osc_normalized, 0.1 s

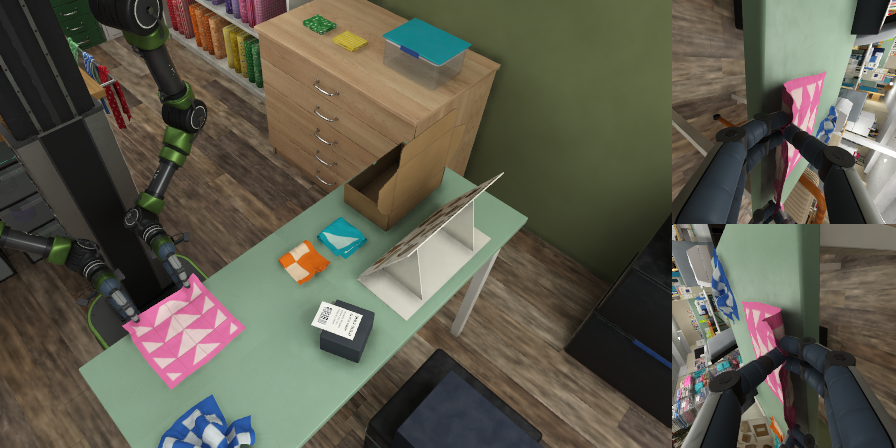R 367 -136 34, 83 4 -56, -56 3 -82, 0, tips 0 -5 144, 12 4 146, -12 5 146. L 370 23 35, 82 -8 -56, 56 -1 83, 0, tips 0 4 146, 12 -4 148, -12 -5 148. Base. Camera 1181 -232 1204, -44 47 -77, 71 70 2

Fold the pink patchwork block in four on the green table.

[0.028, -0.002, 0.040, 0.009, 0.081, -0.007, 1.00, 0.000, 0.000, 0.000, 0.000, 0.000, 0.000, 0.000, 0.000, 0.000, 0.030, 0.000, 0.039, 0.003, 0.082, -0.005, 1.00, 0.000, 0.000, 0.000, 0.000, 0.000, 0.000, 0.000, 0.000, 0.000, 0.000, 0.000, 0.000]
